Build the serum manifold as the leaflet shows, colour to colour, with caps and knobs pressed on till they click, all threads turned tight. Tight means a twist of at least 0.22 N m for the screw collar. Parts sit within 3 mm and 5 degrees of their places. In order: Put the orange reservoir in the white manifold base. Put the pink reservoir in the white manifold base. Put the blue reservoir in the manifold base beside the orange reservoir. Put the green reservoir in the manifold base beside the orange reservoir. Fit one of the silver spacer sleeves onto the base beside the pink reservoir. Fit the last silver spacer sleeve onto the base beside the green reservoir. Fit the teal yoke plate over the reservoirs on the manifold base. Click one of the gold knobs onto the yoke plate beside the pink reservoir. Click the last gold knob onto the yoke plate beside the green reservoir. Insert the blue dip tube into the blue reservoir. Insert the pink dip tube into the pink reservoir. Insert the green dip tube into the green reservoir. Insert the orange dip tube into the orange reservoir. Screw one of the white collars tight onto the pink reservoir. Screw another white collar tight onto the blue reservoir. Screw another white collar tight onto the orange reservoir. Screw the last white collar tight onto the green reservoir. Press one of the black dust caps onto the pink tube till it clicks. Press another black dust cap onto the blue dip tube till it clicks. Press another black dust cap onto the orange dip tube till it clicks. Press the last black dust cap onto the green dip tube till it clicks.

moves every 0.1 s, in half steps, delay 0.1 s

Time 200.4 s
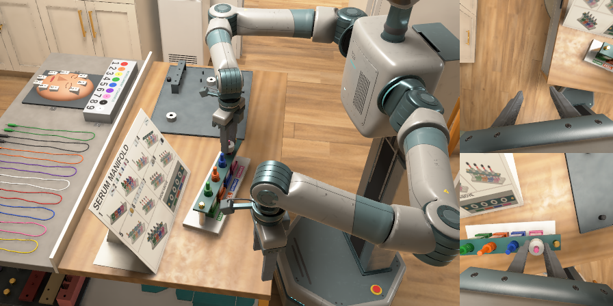C544 R506766537500600500551500586037e502694622 L525730402500600500482500598071e607682389

R503500503500576500500
R503500503500608500500
R501500503500632500500
R501500503500642500500
R501500503500646500500
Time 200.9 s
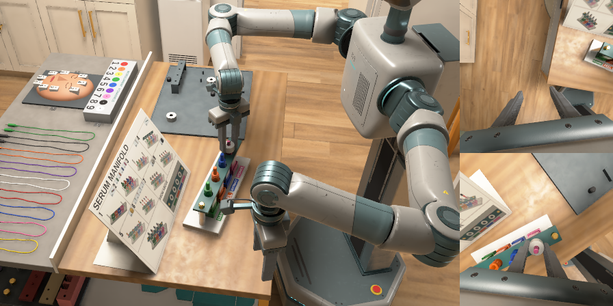C544 R506766537500600500587500550037e502694622 L525730402500600500482500598071e606682389

R503500503499648502500
R501500503499648502500
R501500503499648502500
R501500503500648500500e500502500
R501500503499650502500
